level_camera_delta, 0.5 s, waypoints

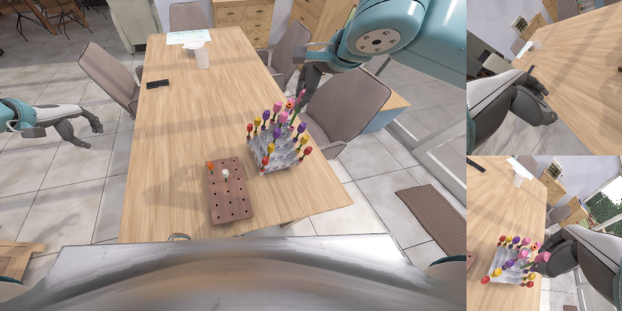R 180 259 345, 0 100 -1, 13 1 99, 20, tips 16 29 125, 22 63 125, 4 64 125. L -414 353 292, 0 100 0, -7 0 -100, 41, tips 15 -19 124, 21 -75 126, 4 -75 125. Base. Head -2 57. Camera 671, 0 84 54, 100 0 0

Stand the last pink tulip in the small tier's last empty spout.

R536527550500532500485t500513497i499494498m501494498 L500500500500500500501t500500500i500499500m500499500 B500500500
